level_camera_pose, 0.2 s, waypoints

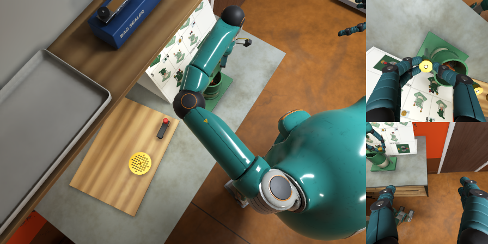R 565 736 603, -59 71 39, 56 0 83, 126, tips 0 -75 146, 12 74 147, -12 74 147. L 144 888 537, 0 100 0, -14 0 -99, 20, tips 0 19 145, 12 -17 146, -12 -19 147. Base. Camera 1048, -1 95 30, 100 1 0
R641684401441571539556500583126t500500500i500500500m500500500 L536722384500600500486500401020t500500500i500500500m500500500 B500500500

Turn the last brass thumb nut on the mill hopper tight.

L536722384501600500479500402025t500503500i500497500m500497500
